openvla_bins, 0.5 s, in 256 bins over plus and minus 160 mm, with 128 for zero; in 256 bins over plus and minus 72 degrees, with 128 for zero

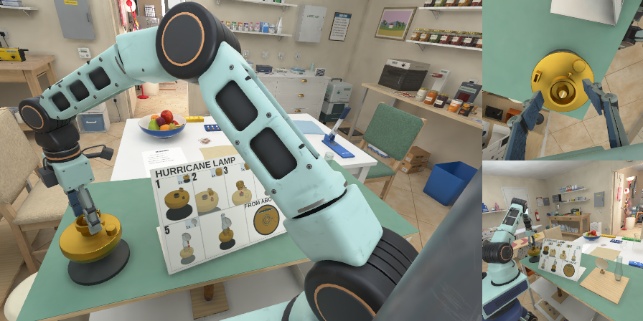R -396 145 606, -7 86 51, 78 37 -50, 79. Base. Camera 635, 8 -86 -51

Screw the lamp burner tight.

128 128 128 128 128 127 82 128 128 128
